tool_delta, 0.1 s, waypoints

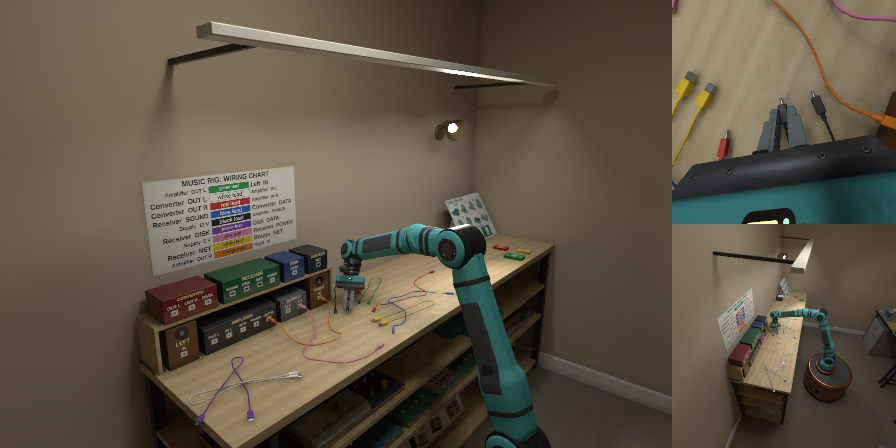R 38 707 1534, -11 85 -51, -98 -1 20, 11. Camera 733, 0 24 97, 100 1 0

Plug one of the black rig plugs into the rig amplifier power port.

R583473360495470474489
